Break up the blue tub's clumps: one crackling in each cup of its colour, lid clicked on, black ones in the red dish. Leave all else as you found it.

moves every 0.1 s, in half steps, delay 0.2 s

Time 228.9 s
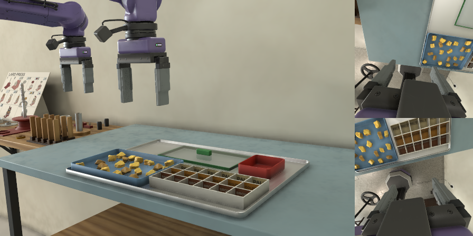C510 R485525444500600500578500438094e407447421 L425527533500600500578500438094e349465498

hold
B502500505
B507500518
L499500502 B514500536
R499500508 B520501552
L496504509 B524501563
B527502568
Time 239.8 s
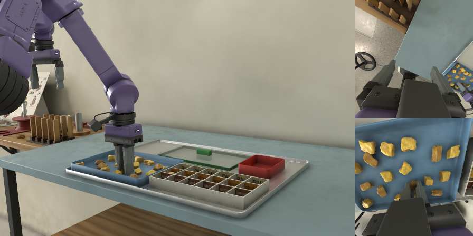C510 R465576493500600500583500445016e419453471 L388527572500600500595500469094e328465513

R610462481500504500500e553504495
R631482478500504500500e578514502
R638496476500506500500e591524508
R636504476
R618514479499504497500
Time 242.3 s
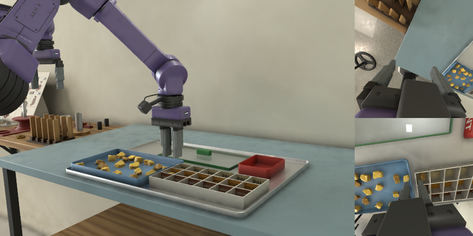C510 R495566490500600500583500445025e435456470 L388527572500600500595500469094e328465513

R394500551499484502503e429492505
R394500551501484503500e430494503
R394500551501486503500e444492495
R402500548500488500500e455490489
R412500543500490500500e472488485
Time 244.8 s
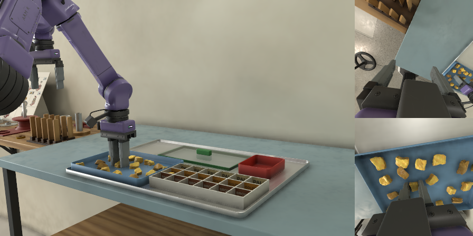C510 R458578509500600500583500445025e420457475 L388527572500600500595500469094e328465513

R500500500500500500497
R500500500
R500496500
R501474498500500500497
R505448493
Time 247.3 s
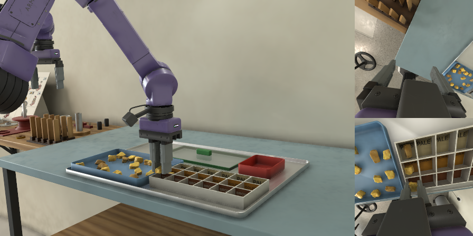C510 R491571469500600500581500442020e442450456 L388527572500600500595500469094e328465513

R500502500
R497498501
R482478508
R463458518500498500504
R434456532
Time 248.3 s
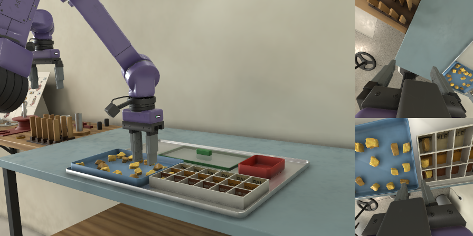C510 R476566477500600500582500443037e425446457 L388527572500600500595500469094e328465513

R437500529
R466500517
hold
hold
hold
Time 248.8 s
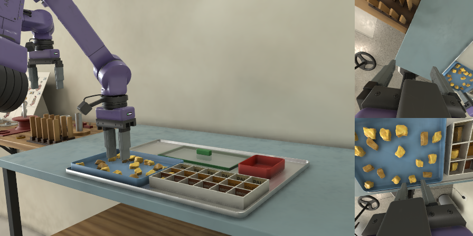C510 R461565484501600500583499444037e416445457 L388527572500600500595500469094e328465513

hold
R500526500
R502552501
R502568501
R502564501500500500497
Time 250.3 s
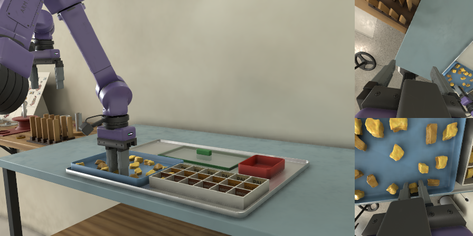C510 R461578484500600500583500445021e427450464 L388527572500600500595500469094e328465513

hold
R500496500
R500474500
R507448498
R534438490e473480470
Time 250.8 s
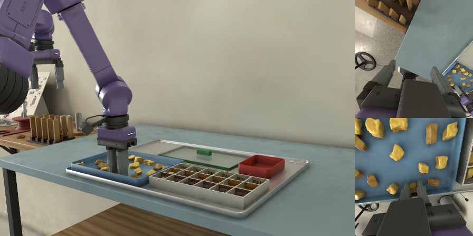C510 R462578484500600500583500445020e426449464 L388527572500600500595500469094e328465513

R567442481e500486477
R598462474500502500500e536498486
R615480469e560508493
R623494466500504500500e574516498
R623498466500504500500
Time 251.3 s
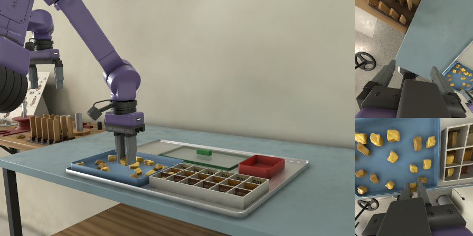C510 R472568482500600500583500444020e427447459 L388527572500600500595500469094e328465513

R623502466
R620506467499504497500
R607516468
R589522475
R558518484
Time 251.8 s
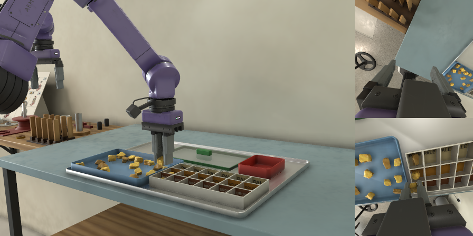C510 R496568475499600500582501442020e444452458 L388527572500600500595500469094e328465513

hold
R510504497
hold
R500500500
hold
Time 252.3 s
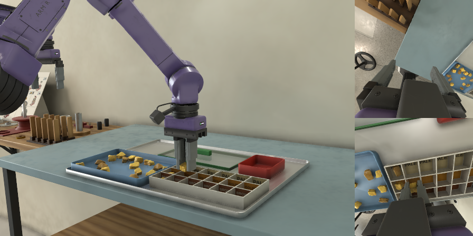C510 R506570472500600500581500442020e449455458 L388527572500600500595500469094e328465513

R500504500
R500510500500502500500
R500514500500502500508
hold
hold
hold
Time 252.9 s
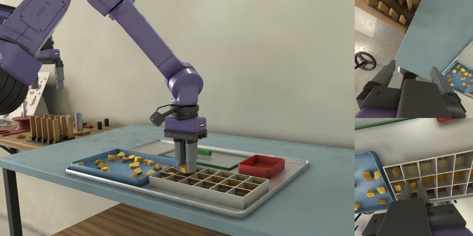C510 R506572472500600500581500441025e450456458 L388527572500600500595500469094e328465513

R491488507500506500500
R478466519500520500500
R458456535500532500500
R439460553500540500500
R423476565499544502503
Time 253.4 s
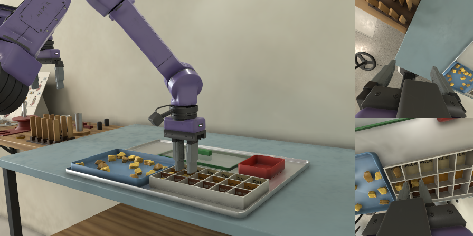C510 R504570473500600500577500437028e446454459 L388527572500600500595500469094e328465513

R417488571500544500500e421496544
R416498573499544502500e421502544
R414500574502544501500e422506541
R414500574502544501504
R414500574502544501500
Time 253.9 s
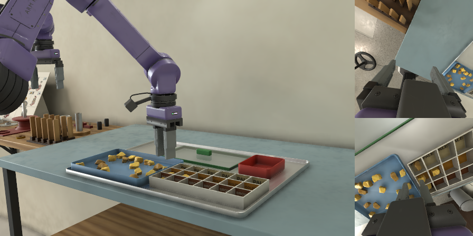C510 R489566487500600500555500416031e430453468 L388527572500600500595500469094e328465513

R416500573499544502500
R422500568499544502500e442508516
R438500555499536502500e461504506
R462500532502524501500e481498499
hold
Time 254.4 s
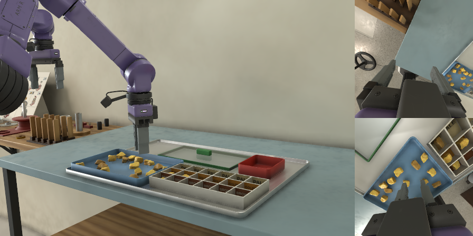C510 R473566502500600499527499404035e417455473 L388527572500600500595500469094e328465513

hold
hold
hold
R499526502500500500503
R499552502
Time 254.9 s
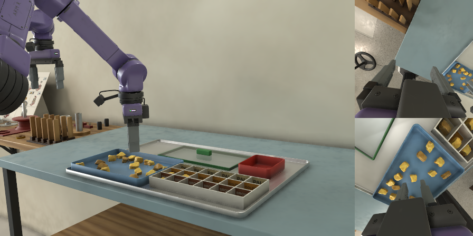C510 R469566504500600500519500402035e416454473 L388527572500600500595500469094e328465513

R500568500
R500566500500498500497
R500548500
R498530499500500500497
hold
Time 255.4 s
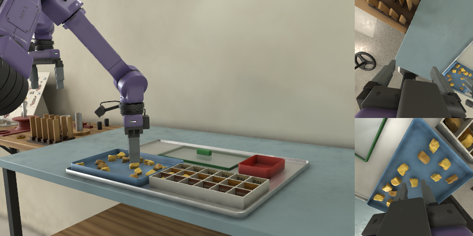C510 R469576505500600500520500402035e421459477 L388527572500600500595500469094e328465513

R500504500500500500497
hold
R500500500500500500497
hold
R500500500500500500497
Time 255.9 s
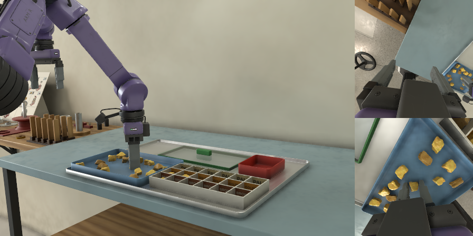C510 R469578505500600500520500402025e422459478 L388527572500600500595500469094e328465513

hold
R500500500500500500497
hold
R500496500
R501472498
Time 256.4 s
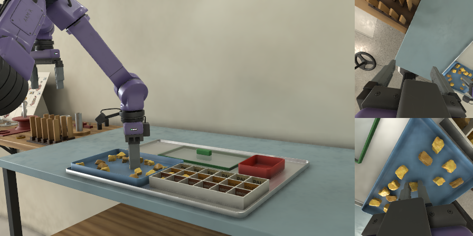C510 R469578505500600500520500402021e422459478 L388527572500600500595500469094e328465513

R505448493500498500500
R519438473500486500500
R535444447500472500500
R552462426500462500500
R563480415500458500500e547474456
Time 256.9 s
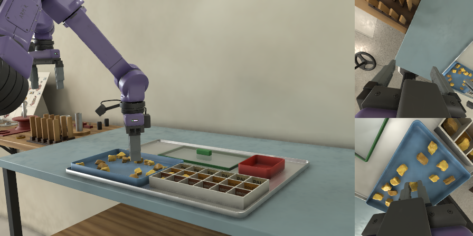C510 R472570501500600500526500403021e421455473 L388527572500600500595500469094e328465513

R568492408500456500500e555482457
R568498408500456500500
R566500408498456499500
R566502408498456499500
R567502406498456499500
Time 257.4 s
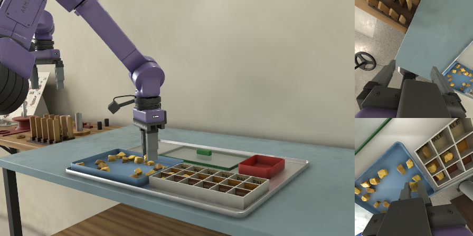C510 R483567485499600501551501414021e429451465 L388527572500600500595500469094e328465513

R566506408500456500500
R560514416500456500500
R551520430499458497500
R533518455499470497500
R518510477
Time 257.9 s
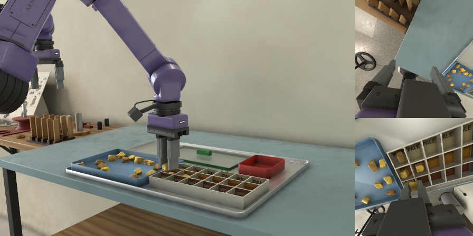C510 R497569466499600500576501436021e445450452 L388527572500600500595500469094e328465513

hold
hold
hold
hold
R500508500
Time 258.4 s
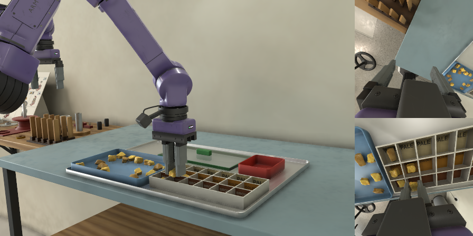C510 R499571463500600500581500441021e448451450 L388527572500600500595500469094e328465513

R500512500500500500508
R500512500
hold
hold
hold
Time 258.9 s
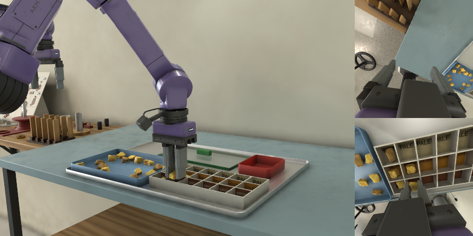C510 R499572463500600500581500441021e449451451 L388527572500600500595500469094e328465513

hold
R496496500
R485478511
R467460524500498500500
R440456545
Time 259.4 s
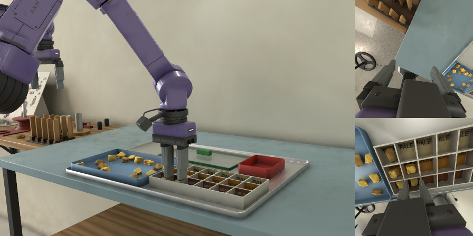C510 R499572463500600500581500441029e448451451 L388527572500600500595500469094e328465513

R415468564
R399482577500498500500
R394494581499498502500
R391498582e424492531
R389500581501498503503e424496531
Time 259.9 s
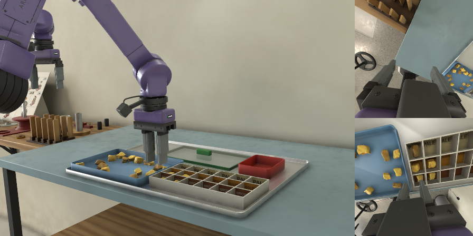C510 R483566476501600500582499442029e433446454 L388527572500600500595500469094e328465513

R389500581e425500527
R389500581502496501500
R388500583
R391500582
R400500575499498502500
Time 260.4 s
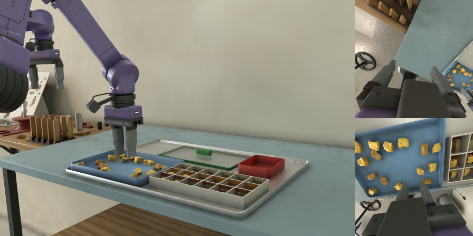C510 R462565492501600500583499444032e418446460 L388527572500600500595500469094e328465513

R415500564e469504507
R442500544
R469500524
hold
hold
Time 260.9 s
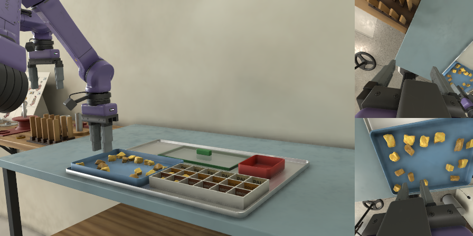C510 R446566504500600499583499444032e410448462 L388527572500600500595500469094e328465513

hold
hold
R500528500
R498554499502500501500
R498568499
R500564500502500501497
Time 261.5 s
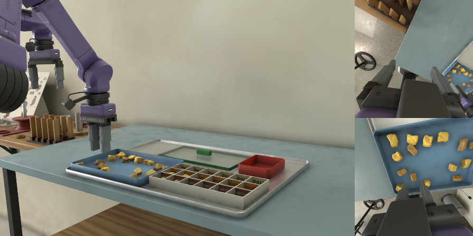C510 R446567504500600500583500445032e412449464 L388527572500600500595500469094e328465513

R500548500
R500530500501500498497
hold
R500506500500500500497
hold
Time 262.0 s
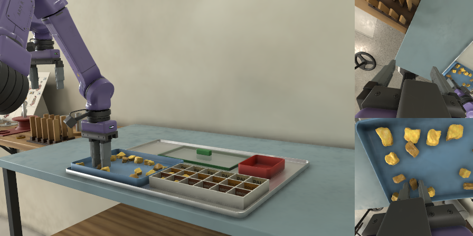C510 R446578504500600500583500444026e417452470 L388527572500600500595500469094e328465513

R500500500500500500497
hold
R498498499500500500497
hold
R500500500500500500497
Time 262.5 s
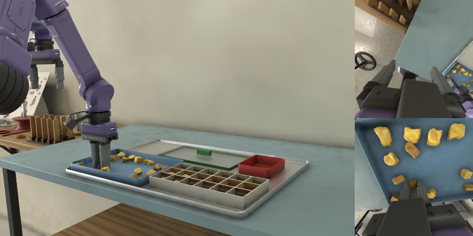C510 R446578504500600500583500444017e417452470 L388527572500600500595500469094e328465513

hold
R500496500
R500472500
R506448496
R537438487
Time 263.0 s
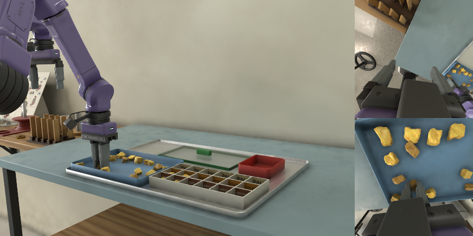C510 R446578504500600500583500444016e416452469 L388527572500600500595500469094e328465513

R571444472
R601462462
R617480458500502500500
R623494453e569504493
R626500452e572510496
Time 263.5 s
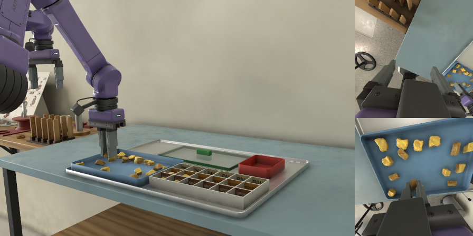C510 R457568500500600501583501445016e421448462 L388527572500600500595500469094e328465513

R626500452498502499500
R626500452
R626502450498504499500
R626502450
R626504450
